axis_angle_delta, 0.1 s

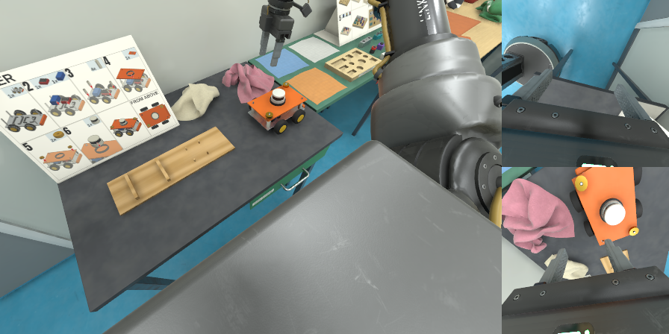R 598 -467 983, 4 17 -98, -99 17 -1, 66. L 448 400 963, 0 0 -100, 100 9 0, 110. Base. Head -36 58. Camera 104 -41 1325, 44 -31 -84, -58 -81 0

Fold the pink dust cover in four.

right position: 0.2 0.0 -0.1; rotation: -0.07 1.00 0.03 0.2
left position: 0.2 0.0 -0.1
base: 3.8 0.0 0.0
